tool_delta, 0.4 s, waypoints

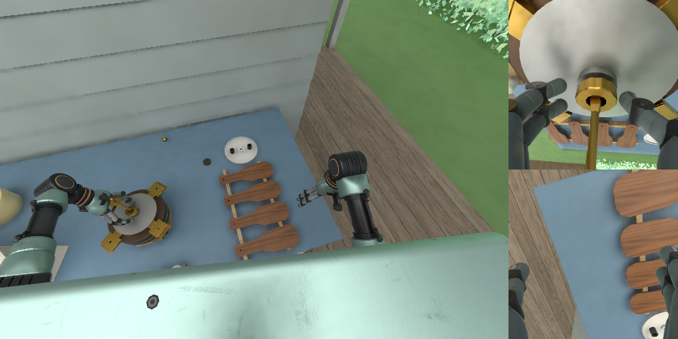R 238 671 265, 0 100 0, -99 0 -10, 126, tips 0 -75 146, 12 74 147, -12 74 147. L -479 745 246, 42 91 1, -16 6 99, 52, tips 0 35 146, 12 -34 147, -12 -34 147. Base. Camera 917, 0 87 50, 100 0 0

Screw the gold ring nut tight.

R500500500 L501499500500500500497t500498500i500502500m500502500
